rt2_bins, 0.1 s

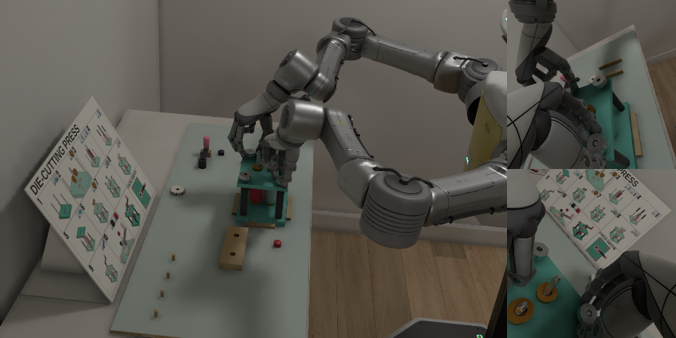R 665 -42 141, -1 -1 -100, 94 34 -1, 25, tips 15 31 134, 27 71 136, 7 72 136, -11 44 68. L 582 77 140, -1 1 -100, -44 90 1, 25, tips 15 -31 134, 26 -72 136, 7 -71 135, -11 -44 69. Base. Camera 562 1414 958, 6 -86 -51, -99 -10 5

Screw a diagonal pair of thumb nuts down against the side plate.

0 129 129 128 128 128 166 180 128 128 128 128 128 128 128 128 128 128 128 128 128 128 129 128 129 167 183 128 128 128 128 128 128 128 128 128 128 128 128 128 128 128
